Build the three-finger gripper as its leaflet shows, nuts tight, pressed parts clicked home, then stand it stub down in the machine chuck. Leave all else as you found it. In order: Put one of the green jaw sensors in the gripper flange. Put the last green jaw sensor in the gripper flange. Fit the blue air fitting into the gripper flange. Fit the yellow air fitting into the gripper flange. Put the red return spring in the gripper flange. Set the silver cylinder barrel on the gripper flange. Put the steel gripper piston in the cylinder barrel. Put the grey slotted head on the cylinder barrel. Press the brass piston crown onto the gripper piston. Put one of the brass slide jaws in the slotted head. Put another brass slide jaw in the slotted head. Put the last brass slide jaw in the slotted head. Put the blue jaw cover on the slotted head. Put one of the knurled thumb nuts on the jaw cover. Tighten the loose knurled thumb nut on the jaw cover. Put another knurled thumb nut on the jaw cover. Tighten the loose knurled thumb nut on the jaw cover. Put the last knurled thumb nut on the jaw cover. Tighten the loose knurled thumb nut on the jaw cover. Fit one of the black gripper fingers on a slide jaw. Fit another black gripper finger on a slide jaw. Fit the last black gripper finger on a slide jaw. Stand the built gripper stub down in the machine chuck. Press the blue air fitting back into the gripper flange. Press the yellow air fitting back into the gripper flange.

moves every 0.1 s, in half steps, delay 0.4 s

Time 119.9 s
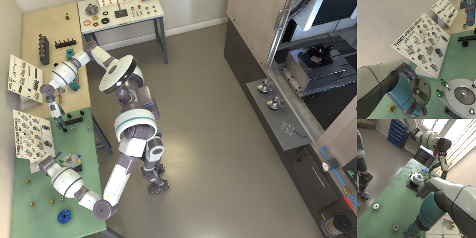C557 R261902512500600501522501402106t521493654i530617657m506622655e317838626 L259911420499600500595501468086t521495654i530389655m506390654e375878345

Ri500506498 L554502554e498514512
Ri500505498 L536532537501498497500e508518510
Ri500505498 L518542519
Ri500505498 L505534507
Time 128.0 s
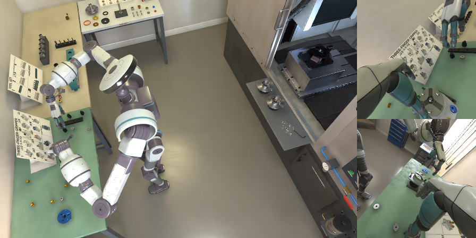C557 R261901513500600501522501402106t521493654i530617657m506622655e317838626 L274898437498600499597502474063t521501655i521389654m509446593e373879347

Ri500505498 L417542454t500490500i501511500e477496513
Ri500506498 L417542454501498502500t500489500i500505500
Ri500506498 L415542454t500489500i501505500
Ri500506498 L414546457500498500500t500489500i500502500
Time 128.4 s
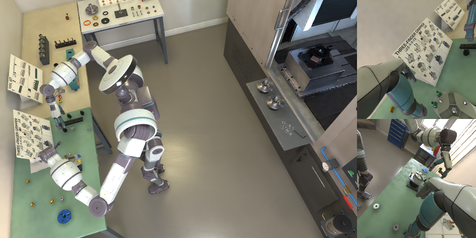C557 R261902512500600501522501402106t521493654i530617657m506622655e317838626 L256904427500600499597500475051t522495653i521402655m509446593e368878349

Ri500505498 L411542460t500489500
Ri500505498 L410540463t500499500i500503500
Ri501505498 L409540466t500501500i499500500
Ri501506498 L408540470t500499500i499500500
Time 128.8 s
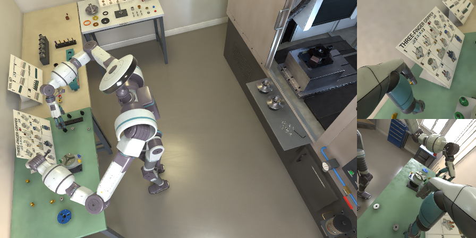C557 R261902512500600501522501402106t521493654i529617657m506622655e317838626 L239913417500600500597500475033t521482653i522410655m509446593e362877353

Ri500506498 L406538471499498503500t500499500i500501500
Ri500506498 L412540473t500493499i501507499m500500498
Ri500505498 L427542480t500498500i500499500m499500500
Ri500505498 L446544485t500498500
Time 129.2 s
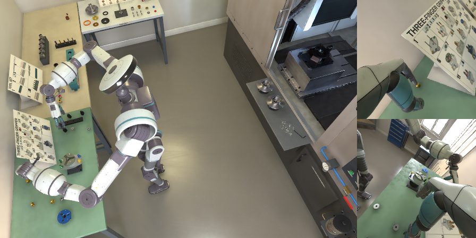C557 R261902512500600501522501402106t521493654i530617657m506622655e317838626 L219921410501600500597499476028t521478653i522412655m509446593e352876362

Ri500505498 L471542492t500499500i500496500m500500501e478496526
Ri500505498 L488530496t500499500i500499500
Ri500505498 L497516499
Ri501506498
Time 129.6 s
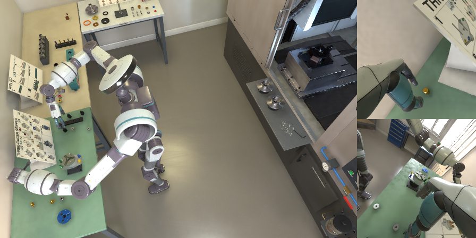C557 R261902512500600501522501402106t521493654i529617657m506622655e317838626 L202930405501600501597499476023t522473653i523414654m508446592e339873374

Ri501506498
Ri501506498
Ri500505498 L501502502
Ri500505498 L502508510
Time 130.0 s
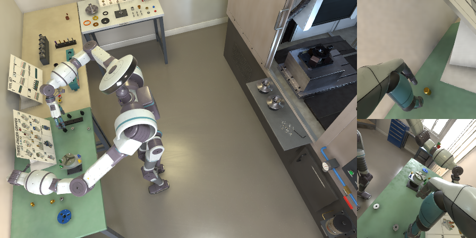C557 R261901512500600501522501402106t521493654i529617657m506622655e317838626 L200935404500600500597500476023t522472653i523412655m509446593e336873378

Ri500505498 L502516516
Ri500505498 L502522521
Ri500505498 L503524518
Ri500506498 L503524514
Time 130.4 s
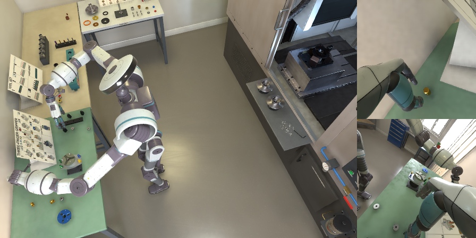C557 R261902512500600501522501402106t521493654i530617657m506622655e317838626 L200935404500600500597500476023t522472653i523412655m509446593e336873378

Ri500506498 L502524506
Ri500506498 L501518502500498500500
Ri500505498 L500510500
Ri500505498
